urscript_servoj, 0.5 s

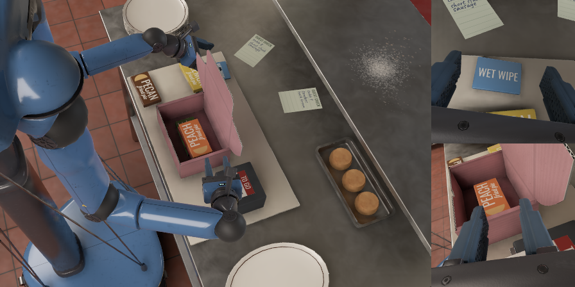R joints 34 -3 103 71 -112 93, 410 -202 170, 22 91 -36, 97 -24 0, 37. L joints 2 -9 103 12 -40 165, 561 200 87, 81 -11 -58, -14 -99 -1, 91. Torso joints 830. Base. Camera 141 -751 1327, 22 45 -86, 93 -37 4
servoj([0.5927, -0.0503, 1.8016, 1.2432, -1.9606, 1.6189]) # right
rq_move(153) # right
servoj([0.0273, -0.1558, 1.7982, 0.2014, -0.7003, 2.8864]) # left
rq_move(9) # left
set_torso([0.830])
set_base([0.000, 0.000, 0.0000])

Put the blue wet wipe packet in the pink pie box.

servoj([0.5916, -0.0491, 1.7997, 1.2427, -1.9595, 1.6190]) # right
servoj([0.0186, -0.0736, 1.6062, 0.2210, -0.5920, 2.8617]) # left
